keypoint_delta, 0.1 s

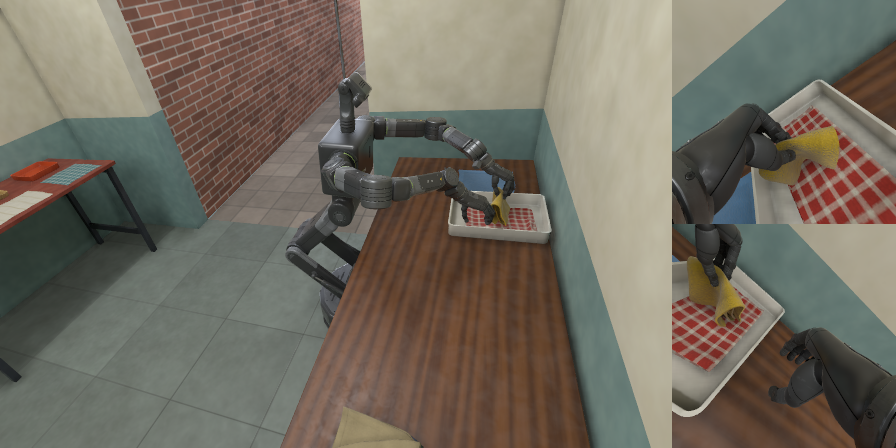R 417 845 1116, 10 100 2, 98 -9 -18, 53, tips 15 13 124, 21 81 126, 4 81 125, -13 81 121, -28 83 109. L 577 867 1284, 7 99 -16, -91 13 40, 7, tips 15 -32 126, 22 -53 126, 4 -55 126, -12 -52 121, -27 -49 110. Base. Camera 986, -8 58 81, 99 13 0

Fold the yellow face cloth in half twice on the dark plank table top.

R500500500496500501504499499t500500500i500500500m500499500r500499500l500500499 L480505507524497490511495496t501484496i499509497m500505497r500500500l500501500 B500500500
